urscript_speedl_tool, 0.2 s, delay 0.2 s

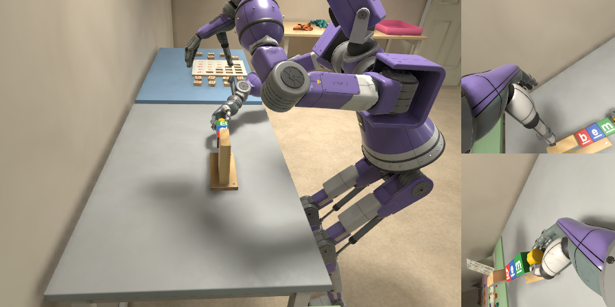R -10 546 1079, 7 -1 -100, -79 61 -6, 23, tips 14 28 124, 24 67 125, 6 66 125, -10 42 60. L -49 274 931, 0 100 0, 100 0 6, 96, tips 15 12 123, 21 -106 124, 4 -106 125, -13 -107 122. Base. Camera 655, 2 53 85, 100 -4 0

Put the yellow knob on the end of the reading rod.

speedl(in_tool([0.004, -0.002, -0.001, -0.01, 0.00, 1.56]), a=5) # right
rq_move(233) # right
set_thumb([-0.002, -0.013, 0.001]) # right
set_index([0.000, 0.006, -0.003]) # right
set_middle([0.000, 0.000, 0.000]) # right
set_ring([0.000, 0.000, 0.000]) # right
speedl(in_tool([0.000, 0.000, 0.000, 0.00, 0.00, 0.00]), a=5) # left
rq_move(0) # left
set_thumb([0.000, 0.000, 0.000]) # left
set_index([0.000, 0.000, 0.000]) # left
set_middle([0.000, 0.000, 0.000]) # left
set_ring([0.000, 0.000, 0.000]) # left
set_base([0.000, 0.000, 0.00])
